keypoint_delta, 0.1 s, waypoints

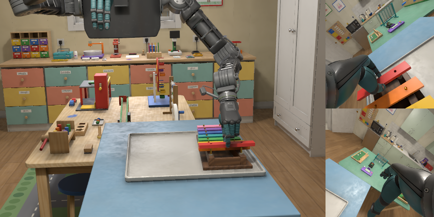R -171 57 1291, 0 100 0, 6 0 -100, 96, tips 15 -12 123, 21 106 124, 4 106 125, -13 107 122. L 207 460 1367, 1 100 -1, -6 1 100, 11, tips 15 -29 125, 15 -65 125, 6 -45 63, -10 -42 56. Camera 555, -1 24 97, 100 2 0

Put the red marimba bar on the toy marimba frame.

L499508500501500489499500511t501488497i501510497m500500500r500501501
